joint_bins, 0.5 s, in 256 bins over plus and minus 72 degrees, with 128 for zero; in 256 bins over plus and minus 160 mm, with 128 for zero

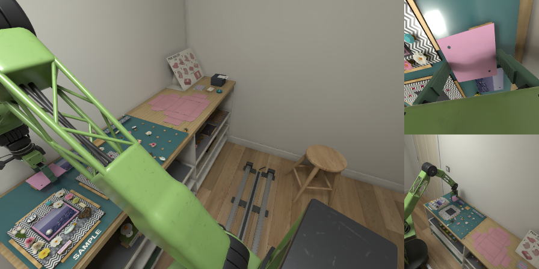R joints -17 38 102 0 39 91, 818 235 67, 0 0 -100, 96 29 1, 101. Torso joints 538. Base. Camera -3 131 671, 52 -58 -63, -74 -67 0

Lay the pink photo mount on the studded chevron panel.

140 118 152 128 114 116 233 128 128 128 128
